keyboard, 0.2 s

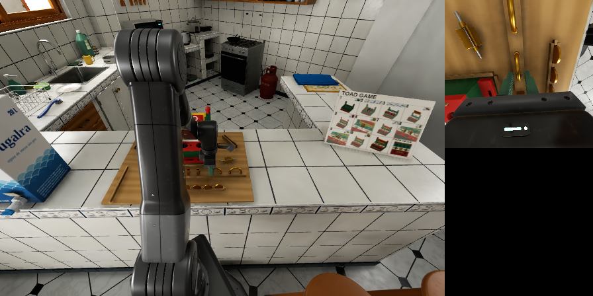R -52 624 538, 1 100 0, 2 0 -100, 24. Base. Head -32 42. Camera 675, 0 67 74, 100 0 0

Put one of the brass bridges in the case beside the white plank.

> x24
